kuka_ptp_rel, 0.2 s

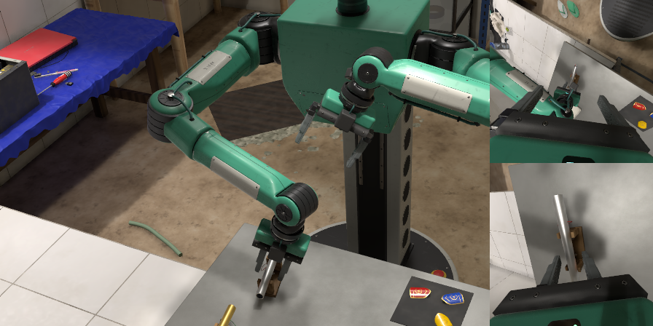R joints 91 7 -103 84 -96 95 -113, 592 -2 50, 7 -33 -94, -16 93 -34, 42. L joints 101 46 -75 132 -83 76 -76, 436 77 288, 25 -43 -87, -20 86 -48, 110. Torso joints 565. Camera 1621 599 1210, -69 -42 -59, -45 89 -11

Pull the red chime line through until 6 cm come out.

R: PTP_REL {A1 1.73, A2 1.14, A3 1.82, A4 1.69, A5 1.79, A6 1.09, A7 0.10}
R: GRIP(58.3)
L: PTP_REL {A1 0.02, A2 -0.06, A3 -0.01, A4 -0.03, A5 -0.01, A6 0.01, A7 0.03}
L: GRIP(110.0)
